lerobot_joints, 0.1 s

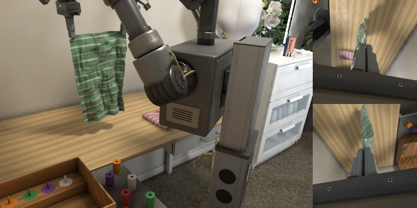R joints 144 16 -98 98 -70 47 117, 439 -47 1236, 11 25 -96, -92 39 0, 3. L joints 149 4 -140 73 -71 72 31, 530 160 1237, -3 -8 -100, 92 -40 0, 2. Torso joints 665. Base. Camera -245 910 1392, 43 -82 -39, -88 -48 4
{"right_j1.pos": 144.4, "right_j2.pos": 16.4, "right_j3.pos": -98.4, "right_j4.pos": 98.4, "right_j5.pos": -69.5, "right_j6.pos": 47.1, "right_j7.pos": 117.5, "right_grip.pos": 3, "left_j1.pos": 149.4, "left_j2.pos": 3.8, "left_j3.pos": -140.1, "left_j4.pos": 72.6, "left_j5.pos": -70.7, "left_j6.pos": 72.2, "left_j7.pos": 30.7, "left_grip.pos": 2, "t1.pos": 664.5, "forward.pos": 0.0, "left.pos": 0.0, "turn_left.pos": 0.0}

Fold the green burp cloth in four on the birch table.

{"right_j1.pos": 144.4, "right_j2.pos": 16.4, "right_j3.pos": -98.4, "right_j4.pos": 98.4, "right_j5.pos": -69.5, "right_j6.pos": 47.1, "right_j7.pos": 117.5, "right_grip.pos": 5, "left_j1.pos": 149.4, "left_j2.pos": 3.8, "left_j3.pos": -140.1, "left_j4.pos": 72.6, "left_j5.pos": -70.7, "left_j6.pos": 72.2, "left_j7.pos": 30.7, "left_grip.pos": 0, "t1.pos": 664.5, "forward.pos": 0.1, "left.pos": 0.0, "turn_left.pos": 0.0}
